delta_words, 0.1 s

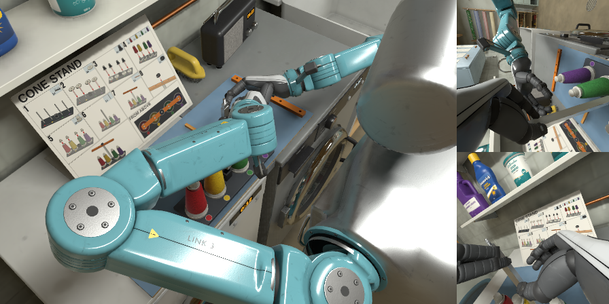R 17 627 588, -58 34 -74, -79 0 62, 33, tips 15 22 124, 21 71 125, 4 71 125. L -2 590 553, -58 68 45, -61 1 -79, 4, tips 17 -32 125, 16 -58 125, 7 -45 62. Base. Camera 859, 0 79 61, 100 0 0

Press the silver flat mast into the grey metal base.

R left 10 down 6 near 12 close 16t500509498i500495499m500498499 L right 0 close 4t501486496i502512496m500500501 B500500500
